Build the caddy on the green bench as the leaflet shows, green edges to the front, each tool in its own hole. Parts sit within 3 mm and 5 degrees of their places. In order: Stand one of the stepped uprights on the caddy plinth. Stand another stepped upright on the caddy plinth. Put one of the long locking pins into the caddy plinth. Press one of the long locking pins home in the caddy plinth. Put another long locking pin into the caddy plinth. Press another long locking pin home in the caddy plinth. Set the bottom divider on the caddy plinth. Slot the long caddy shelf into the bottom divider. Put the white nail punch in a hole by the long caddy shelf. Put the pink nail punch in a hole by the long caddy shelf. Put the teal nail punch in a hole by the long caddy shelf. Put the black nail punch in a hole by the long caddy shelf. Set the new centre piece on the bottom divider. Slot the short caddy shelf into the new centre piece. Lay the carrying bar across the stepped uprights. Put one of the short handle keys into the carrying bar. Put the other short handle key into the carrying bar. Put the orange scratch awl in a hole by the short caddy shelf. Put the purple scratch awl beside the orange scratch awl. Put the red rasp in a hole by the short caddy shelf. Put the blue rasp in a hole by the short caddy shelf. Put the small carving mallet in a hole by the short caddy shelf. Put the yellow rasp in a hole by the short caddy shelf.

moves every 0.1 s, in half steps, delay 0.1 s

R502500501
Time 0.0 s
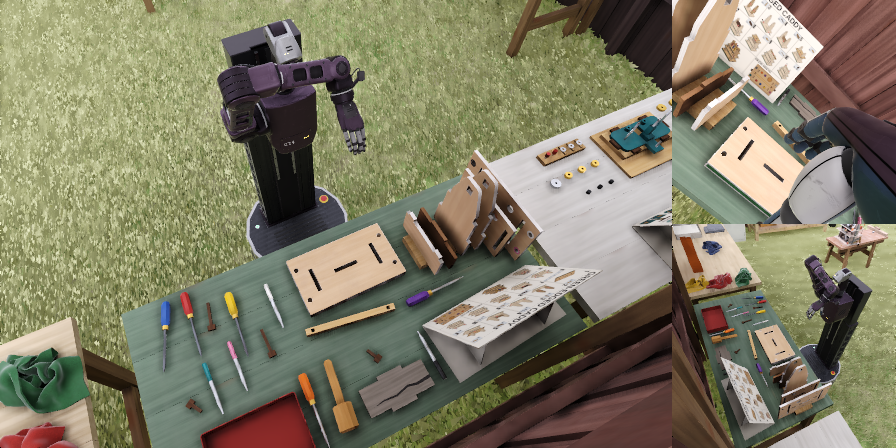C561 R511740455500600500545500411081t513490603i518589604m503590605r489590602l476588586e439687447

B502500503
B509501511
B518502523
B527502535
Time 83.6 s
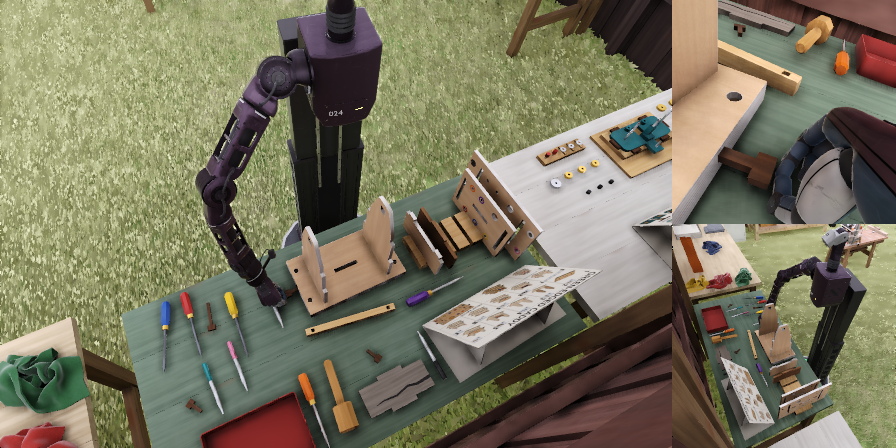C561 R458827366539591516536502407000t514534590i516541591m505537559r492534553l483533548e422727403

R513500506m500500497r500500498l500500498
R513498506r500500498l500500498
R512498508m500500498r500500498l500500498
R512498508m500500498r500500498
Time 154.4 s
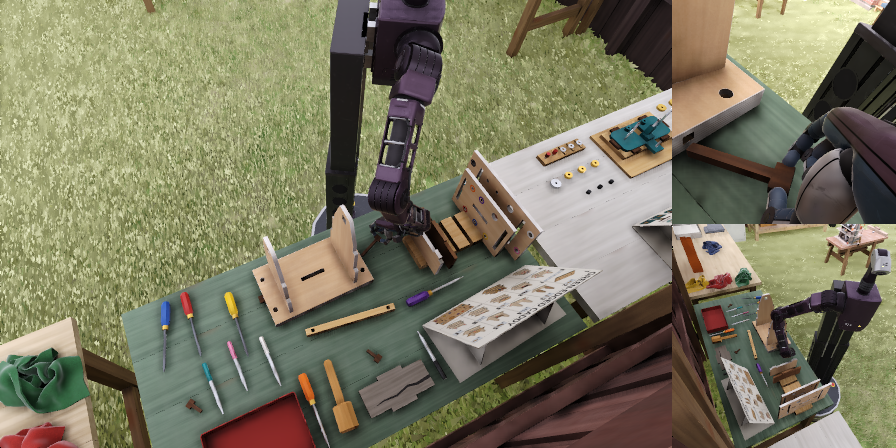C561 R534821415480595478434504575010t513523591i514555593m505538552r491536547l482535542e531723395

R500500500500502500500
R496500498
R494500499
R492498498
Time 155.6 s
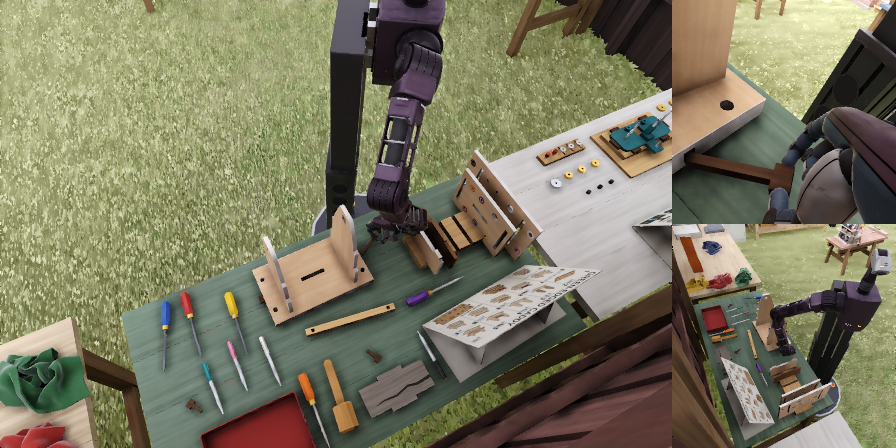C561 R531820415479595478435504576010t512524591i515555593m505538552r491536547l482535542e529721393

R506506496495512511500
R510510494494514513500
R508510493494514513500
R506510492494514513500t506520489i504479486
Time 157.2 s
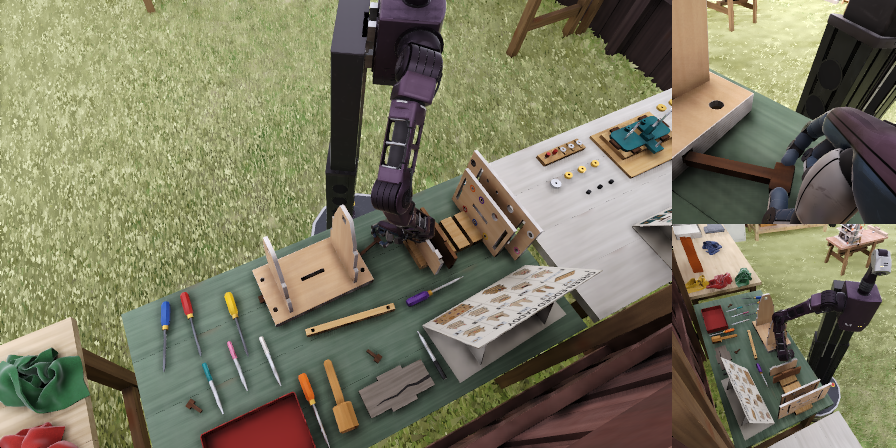C561 R534822413464590476447501585010t513524591i516555592m505538552r491536547l482535542e533727397

hold
R504498504
hold
hold
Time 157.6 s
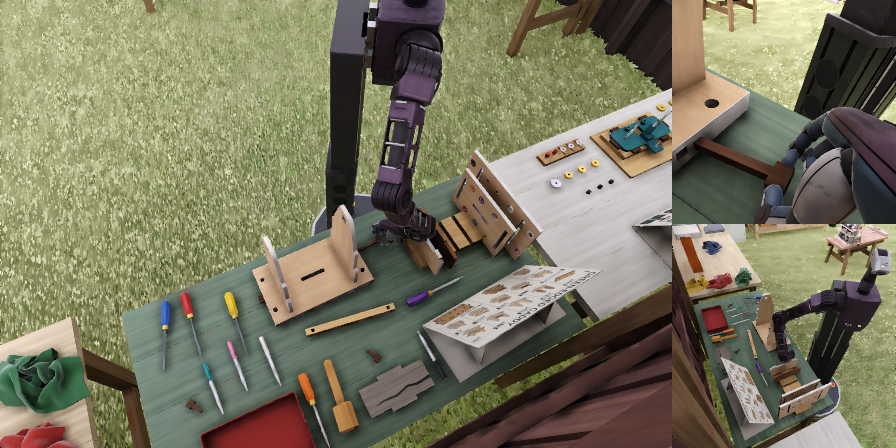C561 R535822414464590476447501585010t517523591i515554592m505538552r491536547l482535542e533727397

hold
R501500503502494496500
R499498502503488495500
R498498504504486493500
R498496504504486493500
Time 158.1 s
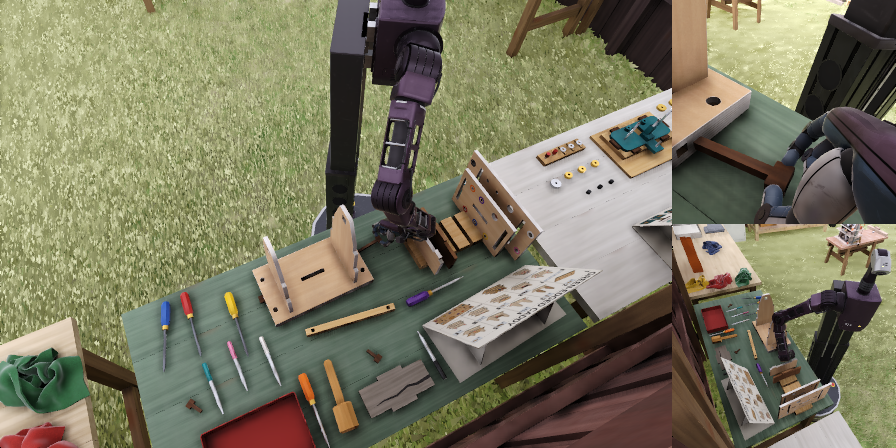C561 R535822414468592476442501581010t517523591i515554592m505538552r491536547l482535542e533727397

R498498504504486491500
R499498502504486491500
R499498502504486493500
R499496502504484493500
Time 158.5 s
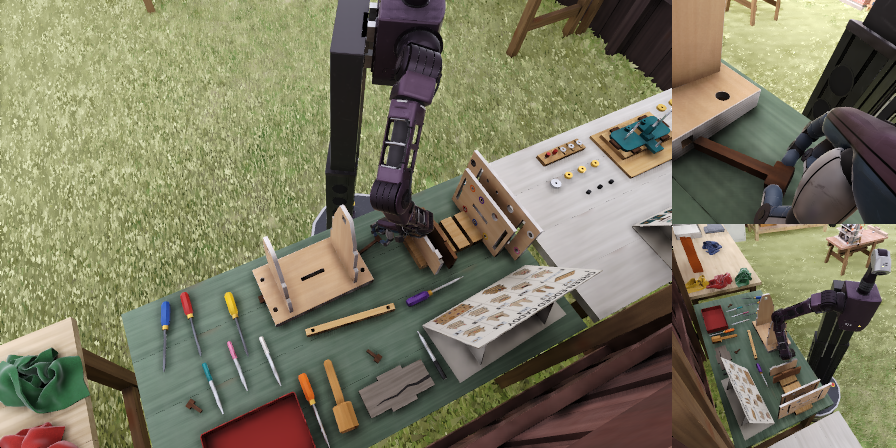C561 R535822414476594476434502575010t517523591i515554592m505538552r491536547l482535542e532725395

R498496504504486493500
R498498504504486493500
Rt501521487i504480487
hold
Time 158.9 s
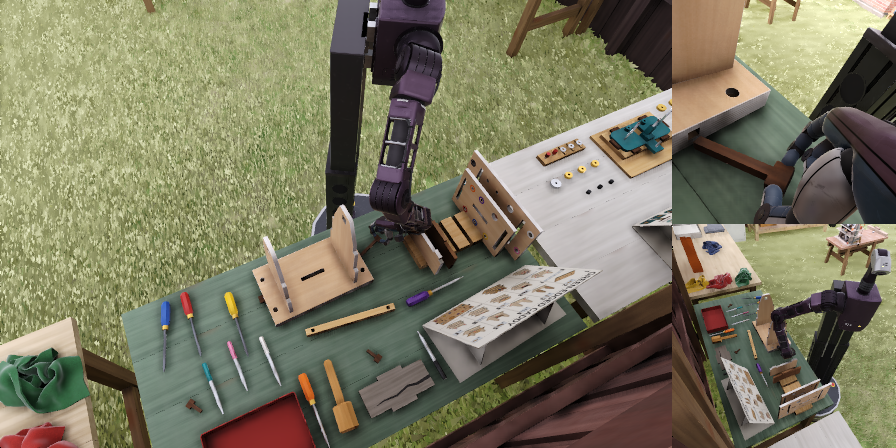C561 R534822415482595476428504569010t517523591i515554592m505538552r491536547l482535542e531724395

hold
R500498500
R496498498498498499500
R495498497t500521487
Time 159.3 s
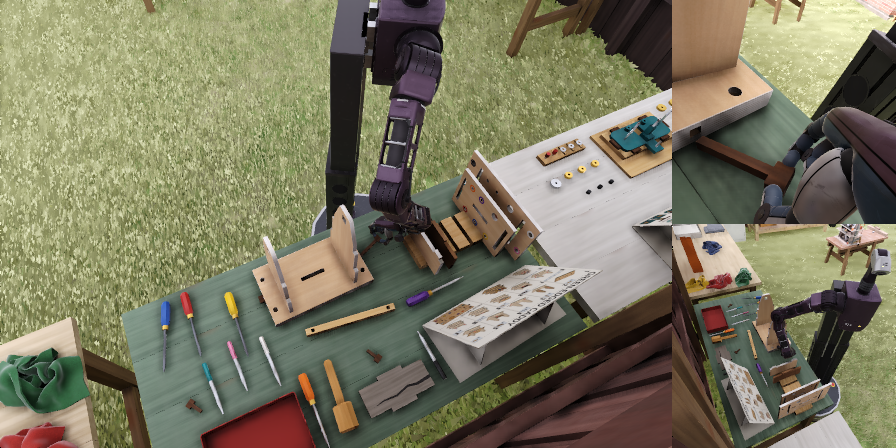C561 R534821414482595476428504569010t517523591i514554592m505538552r491536547l482535542e531723394

R492500498499498502500
R491498500
R494496504
R494494504
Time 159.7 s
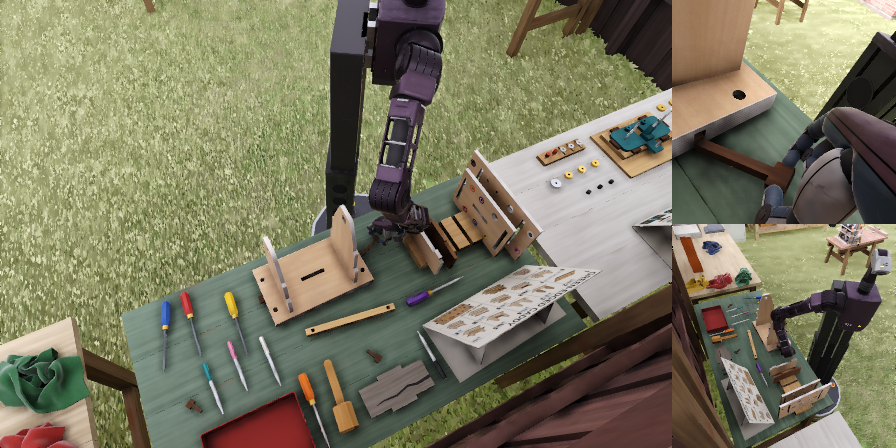C561 R533821414482595475427504568010t516523591i514554592m505538552r491536547l482535542e531723394

R493492505
R493492505
R495492506
R498496504498502504500
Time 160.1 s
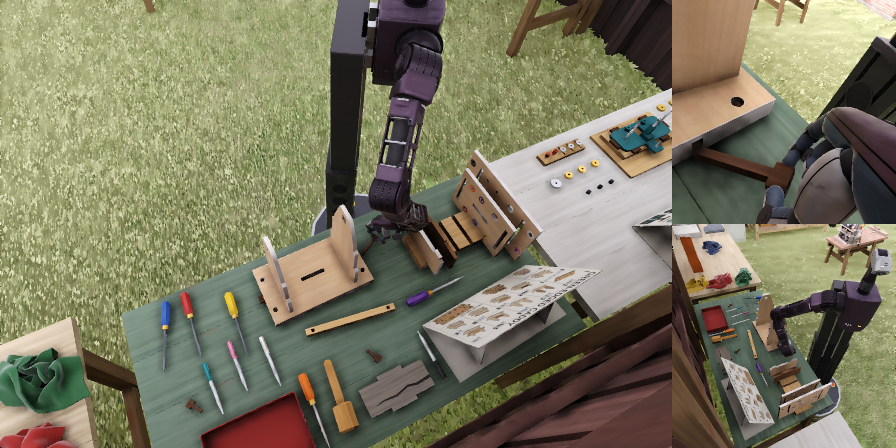C561 R531820415482595475427504568010t516523591i514555592m505538552r491536547l482535542e530722394

R503502499496508507500
R506508496495512511500
R509510496495514511500
R507510495494514513500t500520488
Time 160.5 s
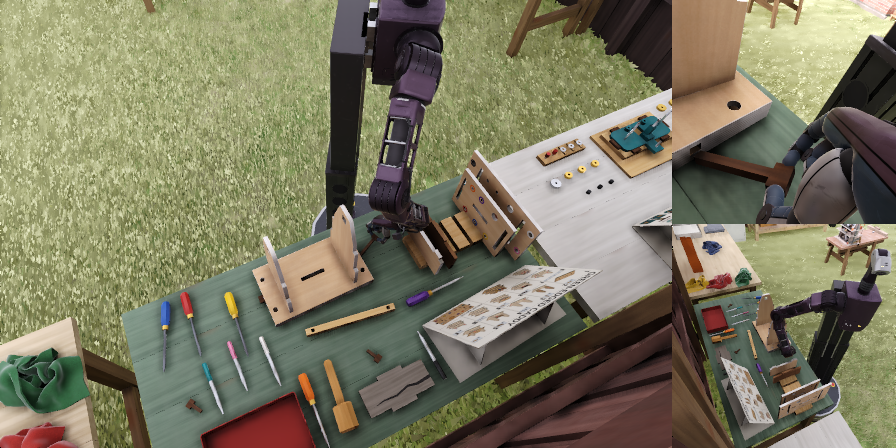C561 R532820415476594474431502572010t516524591i514555592m505538552r491536547l482535542e532724395

R505510494494514513500
R505508494495512511500
R504508491495512511500e520512505
R503510490495512511500e522510504
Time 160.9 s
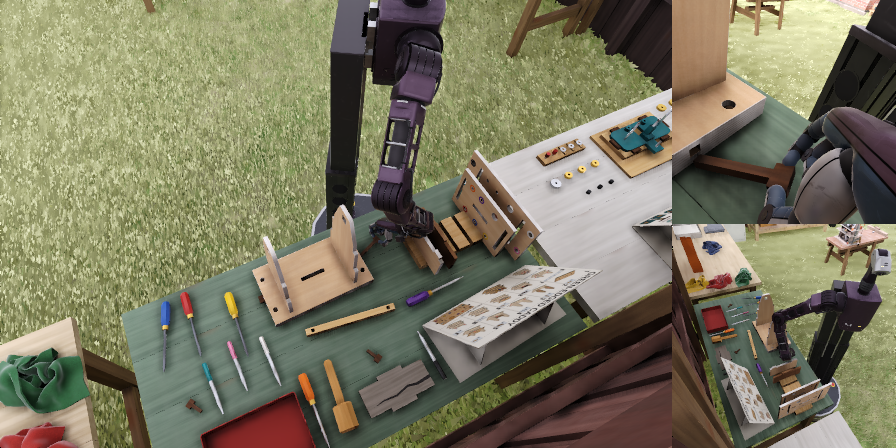C561 R533822413466590473437500578010t515524591i514555592m505538552r491536547l482535542e534728397

R502510487493512510500e522512504
R499510488495510511500e521512506
R499510488495510511500e521512508
R499498502501500498500e496498498
